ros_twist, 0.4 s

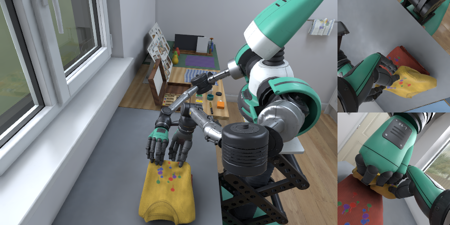R 435 220 140, 5 69 -72, -2 72 69, 2, tips 17 37 124, 22 54 127, 7 53 127, -13 48 122, -28 49 109. L 354 214 136, 18 66 -73, -1 75 67, 2, tips 18 -35 125, 24 -53 125, 7 -52 126, -13 -48 122, -27 -49 109. Base. Camera 356 834 783, 7 -83 -56, -99 -11 4

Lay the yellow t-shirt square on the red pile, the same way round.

right_twist: {linear: {x: -0.001, y: -0.011, z: -0.011}, angular: {x: 0.00, y: 0.00, z: 0.00}}
right_gripper: {position: 0.000}
right_thumb: {thumb_x: 0.000, thumb_y: 0.000, thumb_z: 0.000}
right_index: {index_x: 0.000, index_y: 0.000, index_z: 0.000}
right_middle: {middle_x: 0.000, middle_y: 0.000, middle_z: 0.000}
right_ring: {ring_x: 0.000, ring_y: 0.000, ring_z: 0.000}
right_little: {little_x: 0.000, little_y: 0.000, little_z: 0.000}
left_twist: {linear: {x: 0.000, y: -0.010, z: -0.010}, angular: {x: 0.02, y: -0.01, z: 0.00}}
left_gripper: {position: 0.000}
left_thumb: {thumb_x: 0.000, thumb_y: 0.000, thumb_z: 0.000}
left_index: {index_x: 0.000, index_y: 0.000, index_z: 0.000}
left_middle: {middle_x: 0.000, middle_y: 0.000, middle_z: 0.000}
left_ring: {ring_x: 0.000, ring_y: 0.000, ring_z: 0.000}
left_little: {little_x: 0.000, little_y: 0.000, little_z: 0.000}
cmd_vel: {linear: {x: 0.000, y: 0.000}, angular: {z: 0.000}}
